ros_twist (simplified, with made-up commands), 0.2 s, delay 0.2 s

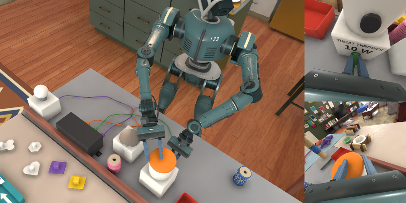R 778 37 203, 75 53 -39, 50 -84 -18, 44. L 688 91 46, 69 -19 -70, -26 -97 1, 14. Base. Camera 1310 150 1097, -65 -20 -73, -40 91 12

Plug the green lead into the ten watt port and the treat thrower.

right_twist: {linear: {x: 0.000, y: 0.000, z: 0.000}, angular: {x: 0.00, y: 0.00, z: 0.00}}
right_gripper: {position: 0.044}
left_twist: {linear: {x: 0.005, y: 0.000, z: 0.005}, angular: {x: 0.00, y: 0.00, z: 0.00}}
left_gripper: {position: 0.000}
cmd_vel: {linear: {x: 0.000, y: 0.000}, angular: {z: 0.00}}
